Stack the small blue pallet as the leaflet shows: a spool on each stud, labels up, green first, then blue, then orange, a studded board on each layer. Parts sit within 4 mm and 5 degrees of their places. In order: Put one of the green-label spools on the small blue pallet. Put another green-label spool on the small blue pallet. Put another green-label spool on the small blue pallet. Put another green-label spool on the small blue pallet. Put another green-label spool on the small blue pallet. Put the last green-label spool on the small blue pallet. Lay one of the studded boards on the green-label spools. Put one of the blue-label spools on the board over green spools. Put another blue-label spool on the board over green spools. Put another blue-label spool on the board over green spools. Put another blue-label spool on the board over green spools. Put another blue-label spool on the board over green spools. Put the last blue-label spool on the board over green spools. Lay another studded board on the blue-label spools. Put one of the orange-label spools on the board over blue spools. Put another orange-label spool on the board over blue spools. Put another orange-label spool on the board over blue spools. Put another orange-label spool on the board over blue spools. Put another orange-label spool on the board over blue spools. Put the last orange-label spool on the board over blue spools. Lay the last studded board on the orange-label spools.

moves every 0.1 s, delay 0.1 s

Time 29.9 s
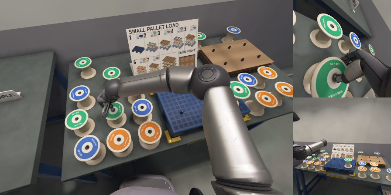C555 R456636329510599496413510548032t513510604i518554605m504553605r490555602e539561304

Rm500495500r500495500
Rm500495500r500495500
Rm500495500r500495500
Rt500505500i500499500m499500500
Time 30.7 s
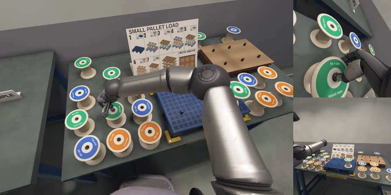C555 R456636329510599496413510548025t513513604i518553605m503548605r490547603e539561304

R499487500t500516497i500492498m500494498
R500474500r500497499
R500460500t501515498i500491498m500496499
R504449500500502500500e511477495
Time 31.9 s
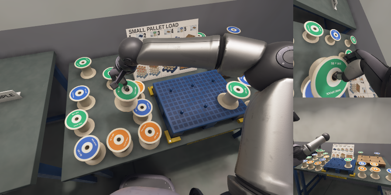C555 R480599332513599492425515565018t513516605i518549605m504545605r489544602e559541295

R565493506497513496500e543500479
R565496507497513497500e541502478
R565499506497513497500e539505477
R565502506497513497500e536507477
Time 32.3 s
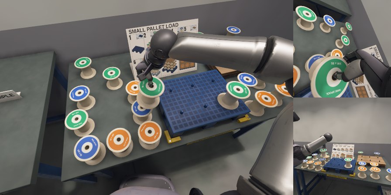C555 R504596335515598486437520575018t513516605i518549605m504545605r489544602e575540288

R565504506497513496500e534509476
R564506506497513496500e531511477
R564508505497513497500
R564510505497512498500
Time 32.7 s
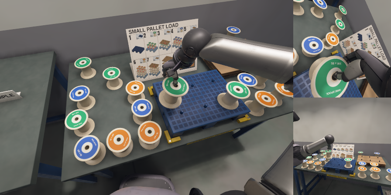C555 R527598337515597480451525583018t513516605i518549605m504545605r489544602e588544279

R564511505497512498500t499515497i499496499
R563513505497511498500
R562515505497510497500e518516481
R558516504497509498500e515516484
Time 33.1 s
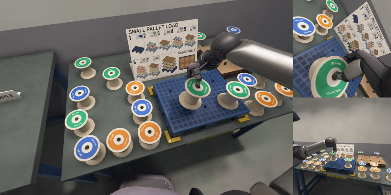C555 R551603339514596474464529589019t513516605i517550605m504545605r489544602e597548271

R551516503498507498500e512515487
R539515503499505499500
R525515502499503499500
R512512501
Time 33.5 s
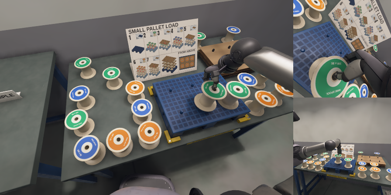C555 R568609341513595471472532591019t513516605i517550605m504545605r489544602e602553266

hold
hold
R499499499
hold
hold
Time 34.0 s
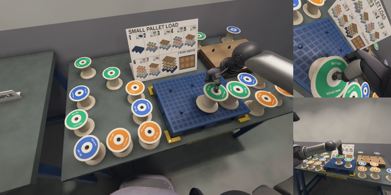C555 R570611341513595470473532591019t513516605i517550605m504545605r489544602e602555266

R499501499500500498500
R498505498501500498500
R498509498501500498500
R498511499
R499512500500500499500
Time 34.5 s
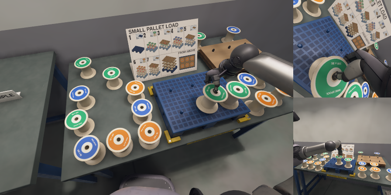C555 R570613340515595471473532591019t513516605i517550605m504545605r489544602e602555265

R499512500
R499509499
R499506499
hold
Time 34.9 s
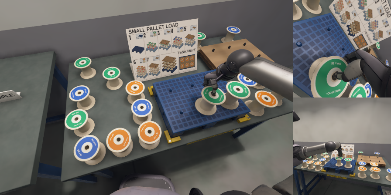C555 R570618340516594471474532591019t513516605i517550605m504545605r489544602e602556266

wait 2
R499499500t499508499i500498500m500498499
R499499501t500501500i500499500m500499500
R498499502t500498500i500501500m500502500r500502500
R498499503t500498500i500502500m500503500r500503500
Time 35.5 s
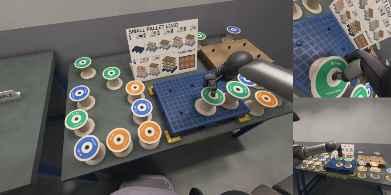C555 R570618341516594471474532591020t513515605i517551605m504545605r489544602e602556266

R498498504t500497500i500504500m500505500r500505500
R498498504t500494499i500510500m500512500r500510500
R498497503t500487499i500517500m500521500r500520501
R498495502t500487499i500515500
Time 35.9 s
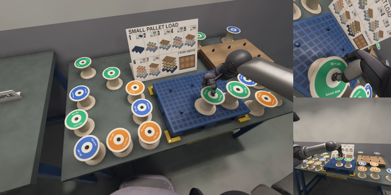C555 R570618342516594471474532591030t513511605i517555605m504551605r489550601e602556268

R499489501i500510500m500513500
R499485500t499499500m500506500r500508500
R499487499t499503500r500506500
Rt500505500
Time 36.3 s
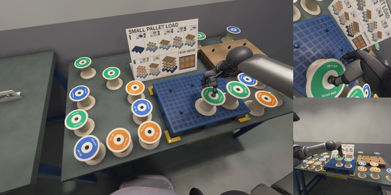C555 R570615342516594471473532591058t513499604i518570605m504570605r489567602e601555268

Rt500506500
Rt500505500
hold
R499498499
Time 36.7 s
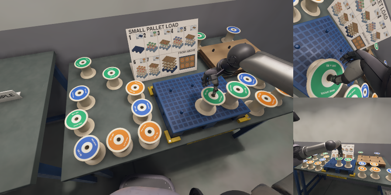C555 R570614342516594471473532591052t513506604i518571605m504571605r489571602e601554267

R499492499
R499485500
R499476500e500496498
R499471500e500496498
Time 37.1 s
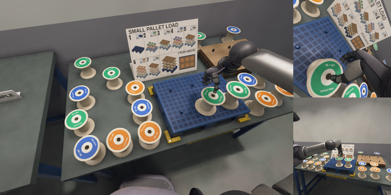C555 R570611342516594471474532591051t513507604i518571605m504571605r489571602e601553267

R499473499
R499480499
R499488499
hold
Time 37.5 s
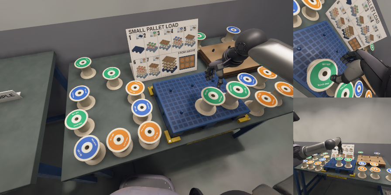C555 R570602342516594471473532591051t513507604i518571605m504571605r489571602e601552267

hold
hold
B500500501
B500500507
B501500519
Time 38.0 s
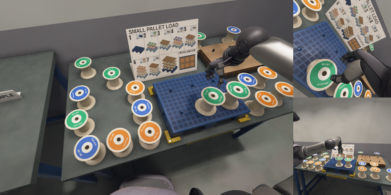C555 R570601342516594471473532591051t513507604i518571605m504571605r489571602e601551266

B501500532
B502500544
B502500555
B502500563
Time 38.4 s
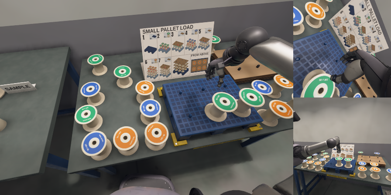C555 R570601342516594471473532591051t513507604i518571605m504571605r489571602e602551264

B502500569
B503500573
B503501575
B502501573
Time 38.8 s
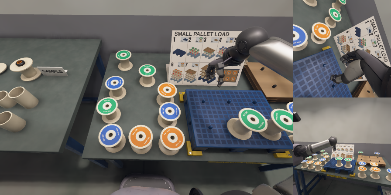C555 R570601342516594471473532591051t513507604i518571605m504571605r489571602e601551267

B502500568
B502500561
B502500553
B502500542
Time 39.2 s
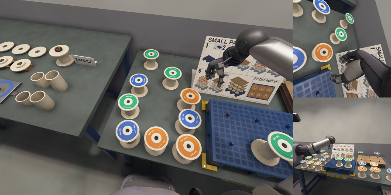C555 R570602342516594471474533591051t513507604i518571605m504571605r489571602e601551267

B501500530
B500500517
hold
hold
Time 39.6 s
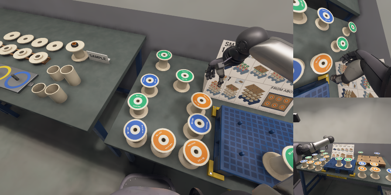C555 R570602342516594471474533591051t513507604i518571605m504571605r489571602e601551266

hold
R499499500
hold
hold
R496499507501500500500
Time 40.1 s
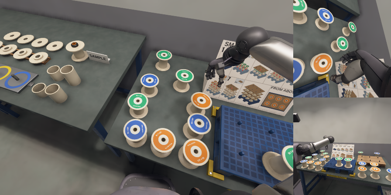C555 R570601342516594471474532591051t513507604i518571605m504571605r489571602e601551267

R492499517501501501500
R487499531503501501500
R483500542504502502500
R480502551506502503500
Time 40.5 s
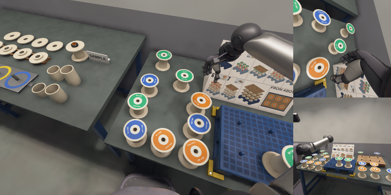C555 R567601350514595473474530592051t513507604i518571605m504571605r489571602e598550271

R478505557507503503500e468507539
R477510559508503503500
R477516558509504503500
R478524555509503504500
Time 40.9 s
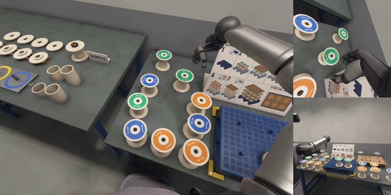C555 R559604370510597479476522595051t513507604i518571605m504571605r489572602e586551285

R481531549508503504500
R486538538507503503500
R490540525506502502500
R495534513
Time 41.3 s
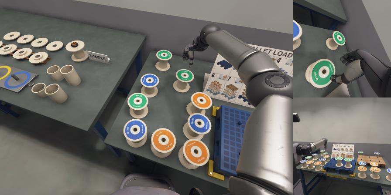C555 R553614386505599486479514597051t513507604i518571605m504571605r489572602e572560296

R498524505
R499513501
hold
hold
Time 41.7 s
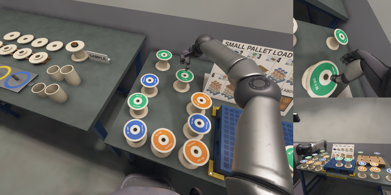C555 R552624389504599490479511597051t513507604i518571605m504571605r489572602e569566299

hold
R500509499
R499518499501501499500
R499524499
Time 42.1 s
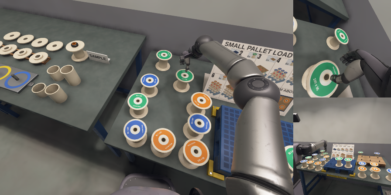C555 R552626389504599490479511597051t513507604i518571605m504571605r489572602e569567299

R499524499
R499521499
R499516499
R499509499
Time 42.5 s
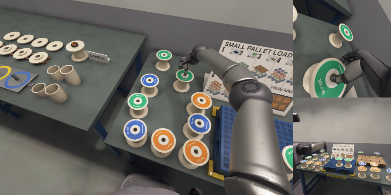C555 R552635389504599490480510598051t513507604i518571605m504571605r489572602e568571299

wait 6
R499498499
hold
hold
hold
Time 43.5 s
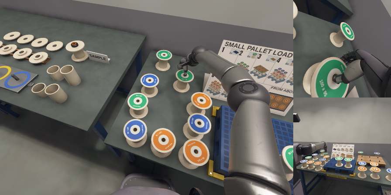C555 R552636389504599491480510598051t512508604i518571605m504571605r489572602e567572300

Rt500506500i500495500m500495500r500495500
hold
Ri500495500m500495500r500495500
Rt500498500i500495500m500495500r500495500
Ri500495500m500495500r500495500
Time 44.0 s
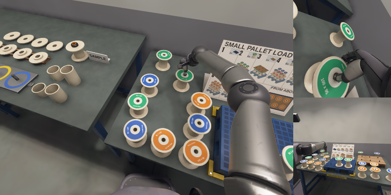C555 R552636389504599491480510598041t512512604i518566605m504566605r489566602e567572300

Ri500495500m500495500r500494500
Ri500495500m500495500r500494500
Ri500495500m500495500r500494500
Ri500495500m500495500r500494500
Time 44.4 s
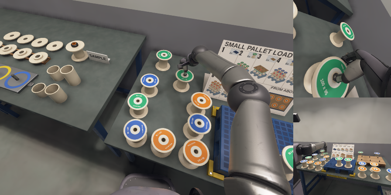C555 R552636389504599491480510598037t512510604i517559605m504559605r489559603e567572300

Ri500495500m500495500r500494500
Ri500495500m500495500r500494500
Ri500494500m500494500r500494500
Ri500499500m500494500r500494500
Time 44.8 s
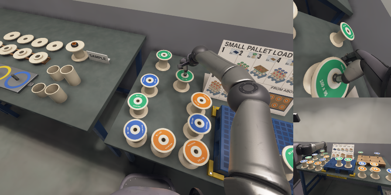C555 R552636389504599491480510598032t512509604i517554606m504553606r489552603e567572300

Rm500494500r500494500
Rm500494499r500494499
Rm500494499r500496499
Rt500506500i500498499m500499499r500498499
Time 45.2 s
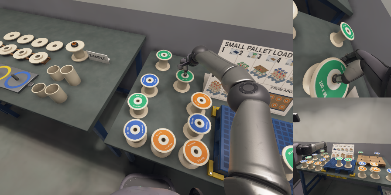C555 R552636389504599491480510598029t512508604i518553606m504546605r489546603e567572300

Rt501513499i500495498m500500499r500498499
Rt501518498i500492498m500499499
Rt501518498i500493498m500496498r501497499
R498494499i500492498m500494498
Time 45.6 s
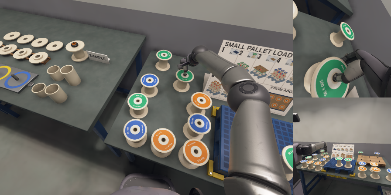C555 R552636389504599490480510598025t513511604i518551605m504546605r489545602e567572300

R499485499i499491498r501497499e505496499
R500472499500500500500t500516498m500496499
R501458498t500516497i499492498m500496499
R504446495499500500500
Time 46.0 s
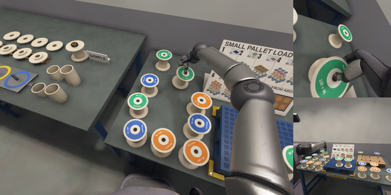C555 R552630389504599490480511597019t513514604i517547604m503543604r490543601e568570299

R507437491498500499500
R513436485497500499500
R520439478497500499500e522472483
R527446471496500499500e527474477
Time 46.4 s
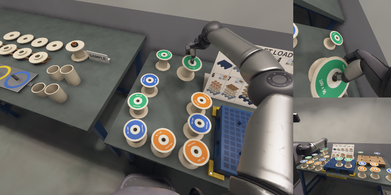C555 R556609386505599488480513597018t513514604i517547604m503543605r490543601e572559296

R533453465e533478473
R538462460496500499500
R541471456496499499500
R544480453496499499500
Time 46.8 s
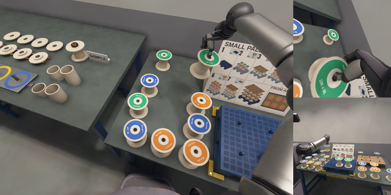C555 R568593373506599484481517597018t513514604i517547604m503543605r490543601e584551287

R546487452496500499500
R547494451496500499500
R547499451495500499500e530511459
R546504451495500499500e528517458
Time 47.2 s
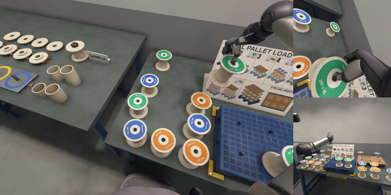C555 R585589357507598480480521596018t513514604i517547604m503543605r490543601e596549272

R546508452496500499500
R546511452496500499500
R546514452496500499500
R545517453496499499500t499516497
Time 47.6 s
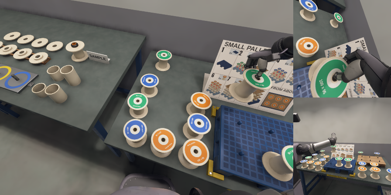C555 R602592339508597476481525595018t513514604i517547604m503543605r490543601e606556257

R545519454496499499500
R544521455496500499500
R543523455496500499500
R540524458497500499500
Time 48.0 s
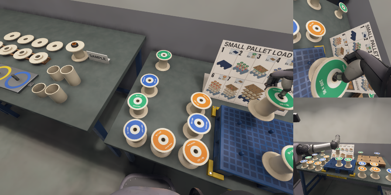C555 R619600323509595472480530594018t512514604i517547604m503543605r490543601e611564244

R535524463498500499500
R526522472498500499500
R516519482
R508514491
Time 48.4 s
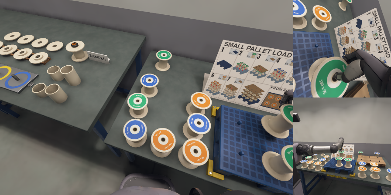C555 R631608311510595470481532593018t512514604i517547604m503543605r490543601e612573234

R503507496
hold
hold
hold
hold
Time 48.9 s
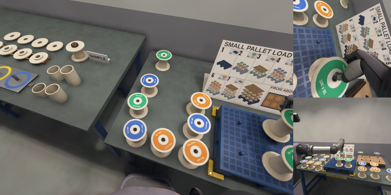C555 R633611309510595469481532593018t512514604i517547604m503543605r490543601e612574233

hold
R499499501
Rt498516497i500495499
R499499501
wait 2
R498502501501500498500
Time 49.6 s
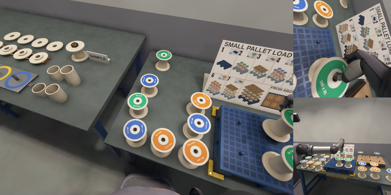C555 R633611309510595469481532593019t511514604i517548605m503543605r490543602e612574233

R497505501501500496500
R497509501501500496500
R497511501
R498513500
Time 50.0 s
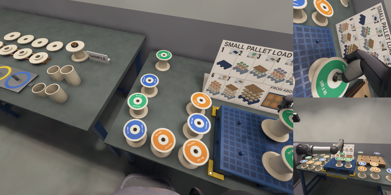C555 R632613310513594470482532593019t511514604i518548605m503543605r490543602e612575232

R499513500
R499510500t500516497i500494498
R499507500
hold
